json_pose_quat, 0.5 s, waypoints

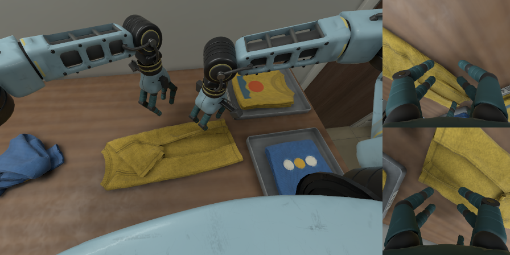R 393 -141 85, 4 2 -100, -52 86 -1, 44, tips 19 -30 131, 19 30 131, -19 30 131, -19 -30 131. L 477 -7 92, -10 -2 -99, 63 -78 -5, 43, tips 18 29 131, 19 -29 131, -19 -29 131, -19 30 131. Base. Head -14 60. Camera 119 -18 541, 48 -12 -87, -25 -97 0
{"right": {"position": [0.393, -0.141, 0.085], "rotation": [0.021, -0.269, 0.963, 0.003], "gripper": 0.044, "thumb": [0.019, -0.030, 0.131], "index": [0.019, 0.030, 0.131], "middle": [-0.019, 0.030, 0.131], "ring": [-0.019, -0.030, 0.131]}, "left": {"position": [0.477, -0.007, 0.092], "rotation": [0.009, -0.942, -0.333, 0.052], "gripper": 0.043, "thumb": [0.018, 0.029, 0.131], "index": [0.019, -0.029, 0.131], "middle": [-0.019, -0.029, 0.131], "ring": [-0.019, 0.030, 0.131]}, "base": [0.000, 0.000, 0.000], "head": [-0.250, 1.049]}

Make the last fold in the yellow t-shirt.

{"right": {"position": [0.405, -0.110, 0.082], "rotation": [0.044, -0.216, 0.975, 0.008]}, "left": {"position": [0.506, -0.064, 0.083], "rotation": [-0.008, -0.975, -0.216, 0.052], "index": [0.019, -0.030, 0.131], "middle": [-0.019, -0.030, 0.131], "ring": [-0.019, 0.029, 0.131]}, "head": [-0.253, 1.048]}
